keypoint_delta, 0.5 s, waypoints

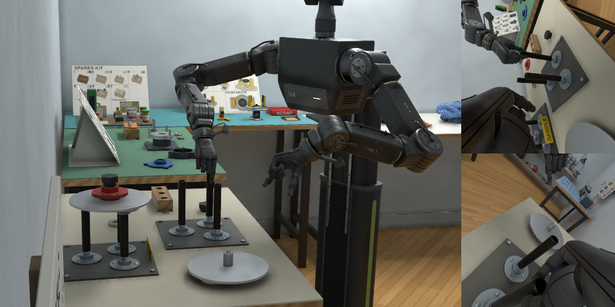R -50 495 1905, 0 100 0, 21 0 -98, 9, tips 13 24 105, 13 54 106, 5 37 59, -8 35 52, -18 34 47. L 131 448 1637, -46 82 -35, 60 0 -80, 61, tips 13 11 103, 13 -89 104, 5 -37 63, -8 -34 56, -18 -33 50. Base. Camera 649, 0 21 98, 100 -2 0

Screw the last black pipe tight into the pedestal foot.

R501501500497499504500499496t489499499i510500499m500500499r500500500l500500499 L500500500503500496498500503t500500500i500500500m500500500r499500500l500500500 B500500500
